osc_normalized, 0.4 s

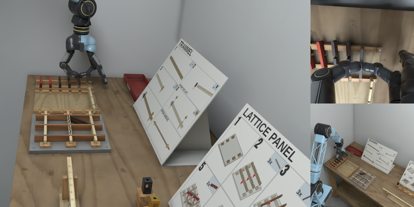R 680 53 30, 0 0 -100, 96 -29 0, 0, tips 0 -15 158, 30 98 176, 0 9 160, -30 98 175. Camera 115 -1386 569, 51 78 -38, 86 -50 11

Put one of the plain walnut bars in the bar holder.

[0.000, 0.009, -0.052, -0.008, 0.025, 0.021, 1.00, 0.000, 0.000, 0.000, 0.000, 0.000, 0.000, 0.000, 0.000, 0.000, 0.000, 0.000, 0.000]
